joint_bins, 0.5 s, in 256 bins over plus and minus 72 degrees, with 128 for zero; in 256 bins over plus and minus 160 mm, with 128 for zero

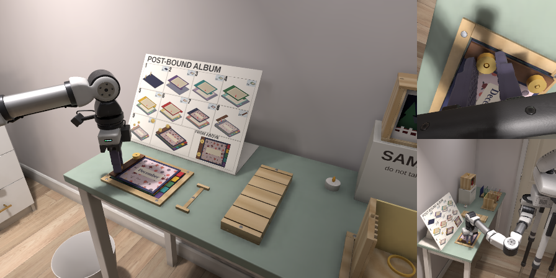R joints -76 78 91 120 101 95 -162, 644 112 38, 0 -1 -100, 88 48 -1, 22. Torso joints 632. Base. Camera 131 -333 468, 83 29 -48, 34 -94 1

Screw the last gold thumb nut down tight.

128 129 129 128 127 126 146 0 128 128 128 128
